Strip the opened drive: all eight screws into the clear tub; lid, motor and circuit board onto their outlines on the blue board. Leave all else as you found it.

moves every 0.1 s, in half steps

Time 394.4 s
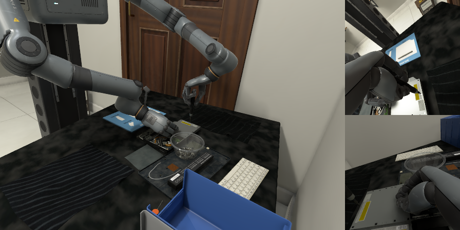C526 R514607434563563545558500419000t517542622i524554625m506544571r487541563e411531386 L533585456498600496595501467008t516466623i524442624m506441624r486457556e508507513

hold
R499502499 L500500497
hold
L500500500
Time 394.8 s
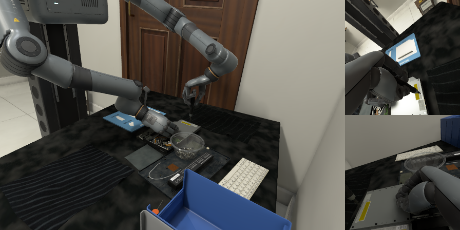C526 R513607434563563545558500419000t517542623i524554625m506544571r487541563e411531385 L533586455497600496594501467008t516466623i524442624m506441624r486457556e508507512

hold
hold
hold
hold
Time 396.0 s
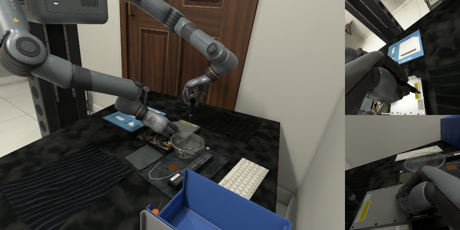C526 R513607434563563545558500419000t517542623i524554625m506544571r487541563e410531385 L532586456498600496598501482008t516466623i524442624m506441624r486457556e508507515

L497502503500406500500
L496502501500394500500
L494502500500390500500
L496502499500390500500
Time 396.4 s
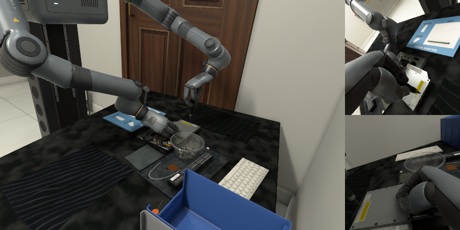C526 R513607434563563545558500419000t517542623i524554625m506544571r487541563e410531385 L532586456502600496584501555008t516466623i524442624m506441624r486457556e502507533

L497502497499392499500e460480587
L496502496500398497500
L494502494501404499500e458490560
L497502497499410499500e451512547
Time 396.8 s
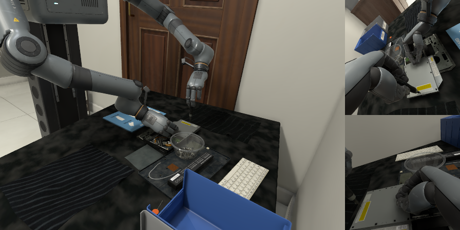C526 R513607434563563545558500419000t517542623i524554625m506544571r487541563e411531385 L531586455505600500522499598008t516466623i524442624m506441624r486457556e494503548

L501502499499416499500e440536536
L503502500499414499500
L506502503499410499500e401596501
L503502503500402497500
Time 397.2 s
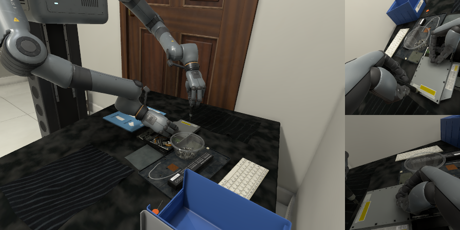C526 R513607434563563545558500419000t517542623i524554625m506544571r487541563e410531386 L532585455504600501458501591008t516466623i524442624m506441624r486457556e478517553

L500502500501394496500
L499504499503390497500
L499504496501390499500
L500504497503390497500
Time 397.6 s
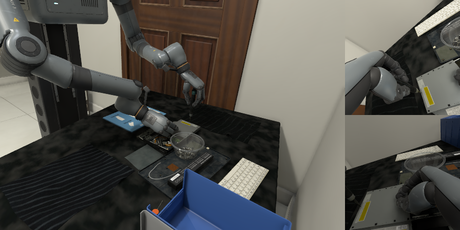C526 R513607434563563545558500419000t517542623i524554625m506544571r487541563e411531386 L532585455502600503410501543008t516466623i524442624m506441624r486457556e457538536

L500504497503390497500e469544380
L500506497503390500500e493526381
L499506499503392500500e532508402
L500500500503408500500e552498433
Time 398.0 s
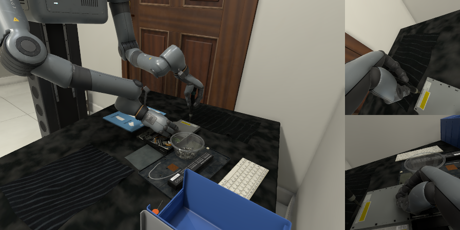C526 R513607434563563545558500419000t517542623i524554625m506544571r487541563e411531386 L532585454499600504407500463008t516466623i524442624m506441624r486457556e456544513

L504494501503436500500
L503492500504496501500
L501494496503564503500
L500496497501600504500
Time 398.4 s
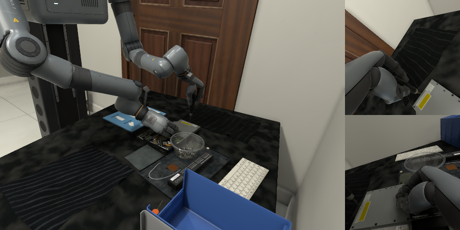C526 R513607434563563545558500419000t517542623i524554625m506544571r487541563e410531385 L533584454498600506413501450008t516466623i524442624m506441624r486457556e460544513

R501502501 L501498499500612506500
L500498497499612507500
L499498496497614506500e534446611
L499498499496614504500
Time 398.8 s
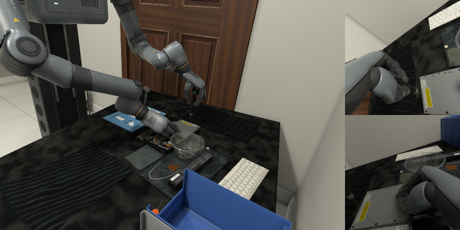C526 R513607434563563545558500419000t517542623i524554625m506544571r487541563e411531386 L533584453499600507405497530008t516466623i524442624m506441624r486457556e464536536

R500502500 L500498503496612504500
L501496504493606504500e581400574
L506496503493600504500
L506496503494594503500
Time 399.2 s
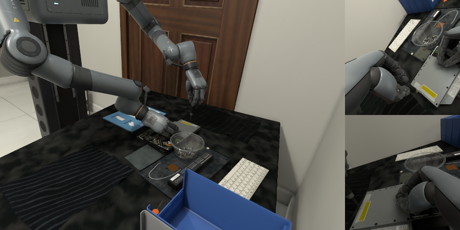C526 R513607434563563545558500419000t517542623i524554625m506544571r487541563e411531386 L532584454502600504455497589008t516466623i524442624m506441624r486457556e481516551

L503496497496590504500
L499496493496590504500e569444470
L497496494496592504500
L494498497496592504500
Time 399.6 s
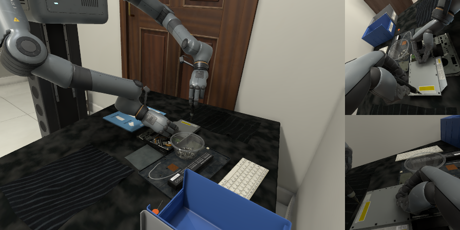C526 R513607434563563545558500419000t517542623i524554625m506544571r487541563e411531386 L532584454502600502522498598008t516466623i524442624m506441624r486457556e496503547

L499498501494596506500
L503498506494606506500e545508420
L504498504496612504500
L506498503494614503500
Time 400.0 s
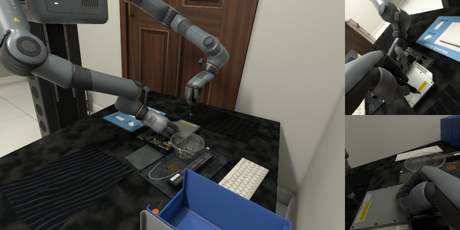C526 R513607434563563545558500419000t517542623i524554625m506544571r487541563e411531386 L532585455499600498584502555008t516466623i524442624m506441624r486457556e504505531

L501500501496612501500
L501500501497610500500
L501500501499590499500
L500502500499560499500e508494466
